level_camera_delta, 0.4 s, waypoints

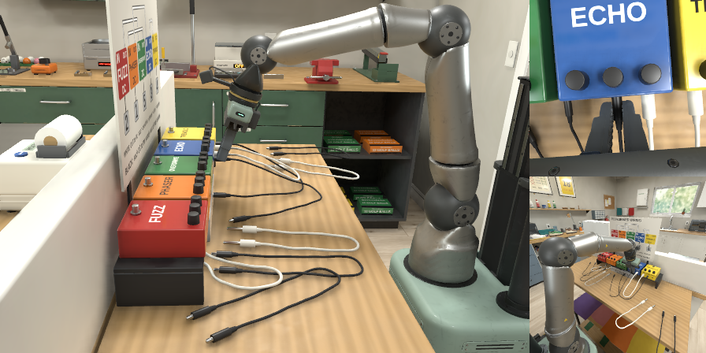R -82 316 975, -34 94 -2, -7 0 100, 10. Camera 409, 1 35 94, 100 -3 0

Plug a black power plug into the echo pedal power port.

R499500501500500500515
